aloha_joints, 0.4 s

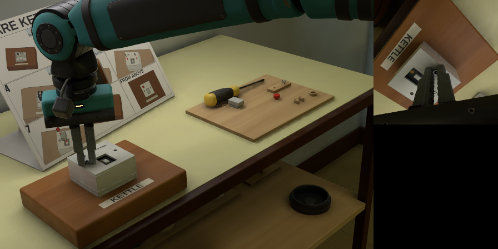R joints -17 3 103 0 74 53, 649 184 99, 0 0 -100, 58 81 0, 7. Camera -66 643 577, 64 -62 -46, -72 -70 -5
[-0.303, 0.047, 1.801, 0.001, 1.289, 0.923, 0.07]

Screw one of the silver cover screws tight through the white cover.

[-0.303, 0.047, 1.799, -0.001, 1.290, 2.009, 0.00]
